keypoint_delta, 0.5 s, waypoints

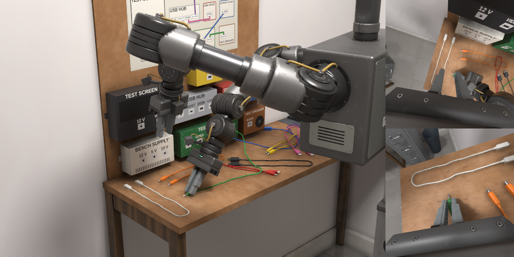R -25 763 1526, -47 81 -35, -60 0 80, 10. L -97 563 1515, -19 97 18, 69 0 72, 26. Base. Camera 780, -1 35 94, 100 2 0

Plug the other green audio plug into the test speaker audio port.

R499506500498503506505503497 L498501500501500500501500500 B500500500
